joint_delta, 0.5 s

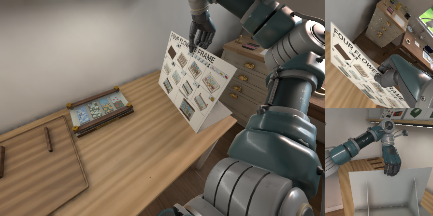R joints 141 69 -118 84 81 -115 94, 462 -485 342, 1 25 -97, -1 -97 -25, 0, tips 16 40 124, 20 54 125, 5 51 125, -12 48 121, -27 50 109. Torso joints 634. Base. Head -38 46. Camera 116 -55 556, 55 -42 -72, -61 -79 0

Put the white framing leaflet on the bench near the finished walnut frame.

R515497523612557535400501t500519492i500488495m500493497r500499500l499500500 B500500500
